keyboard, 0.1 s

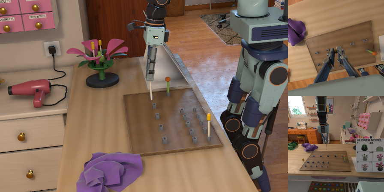R -15 549 1351, -15 99 -2, -11 1 99, 12. Base. Camera 1527, -3 42 90, 100 7 0

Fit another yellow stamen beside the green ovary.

> a19 r4 w20 x6
